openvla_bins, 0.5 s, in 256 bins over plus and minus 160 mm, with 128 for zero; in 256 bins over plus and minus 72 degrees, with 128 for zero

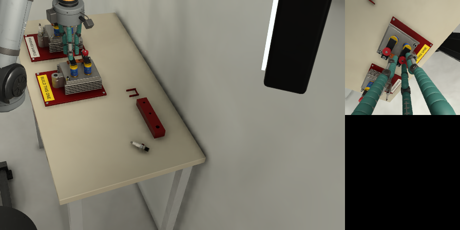R -367 -226 1302, -15 70 70, 15 72 -68, 29. Base. Camera 1808, 15 -70 -70

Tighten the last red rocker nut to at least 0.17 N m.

128 128 128 128 128 127 34 128 128 128
